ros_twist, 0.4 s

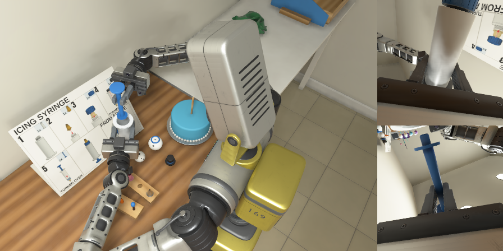R 431 3 1230, -26 96 6, -96 -26 0, 13. L 436 -6 1095, 50 -87 6, 87 50 0, 45. Base. Camera -20 452 1915, 26 -55 -79, -86 -50 6

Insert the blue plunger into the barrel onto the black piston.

right_twist: {linear: {x: 0.001, y: -0.002, z: -0.015}, angular: {x: 0.00, y: 0.00, z: 0.00}}
right_gripper: {position: 0.000}
left_twist: {linear: {x: 0.000, y: 0.000, z: 0.000}, angular: {x: 0.00, y: 0.00, z: 0.00}}
left_gripper: {position: 0.035}
cmd_vel: {linear: {x: 0.000, y: 0.000}, angular: {z: 0.000}}
